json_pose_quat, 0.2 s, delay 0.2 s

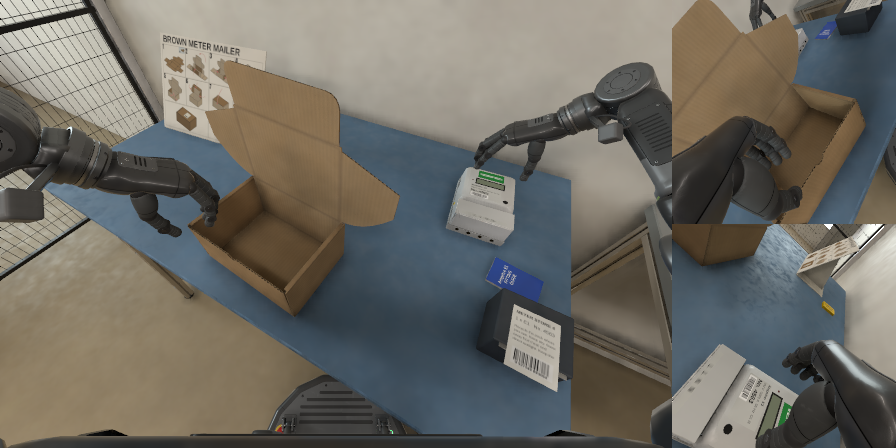R 565 -390 1004, 1 2 -100, 43 90 3, 87, tips 15 -4 125, 21 98 126, 4 97 126, -12 95 123, -27 92 108. L 345 236 1072, 0 0 -100, -50 87 0, 35, tips 15 -22 124, 21 -72 125, 4 -72 125, -13 -72 122, -28 -75 109. Base. Head 0 50. Camera 80 0 1403, 62 0 -78, 0 -100 0
{"right": {"position": [0.565, -0.390, 1.004], "rotation": [0.002, 0.223, 0.975, 0.013], "gripper": 0.087, "thumb": [0.015, -0.004, 0.125], "index": [0.021, 0.098, 0.126], "middle": [0.004, 0.097, 0.126], "ring": [-0.012, 0.095, 0.123], "little": [-0.027, 0.092, 0.108]}, "left": {"position": [0.345, 0.236, 1.072], "rotation": [0.001, 0.256, -0.967, -0.001], "gripper": 0.035, "thumb": [0.015, -0.022, 0.124], "index": [0.021, -0.072, 0.125], "middle": [0.004, -0.072, 0.125], "ring": [-0.013, -0.072, 0.122], "little": [-0.028, -0.075, 0.109]}, "base": [0.000, 0.000, 0.000], "head": [0.001, 0.871]}

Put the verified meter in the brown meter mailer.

{"right": {"position": [0.564, -0.391, 1.001], "rotation": [0.002, 0.222, 0.975, 0.012], "gripper": 0.096, "thumb": [0.015, -0.031, 0.112], "index": [0.021, 0.126, 0.111], "middle": [0.004, 0.124, 0.113], "ring": [-0.012, 0.124, 0.110], "little": [-0.030, 0.122, 0.087]}, "left": {"index": [0.021, -0.073, 0.125], "middle": [0.004, -0.072, 0.126], "little": [-0.027, -0.074, 0.109]}}
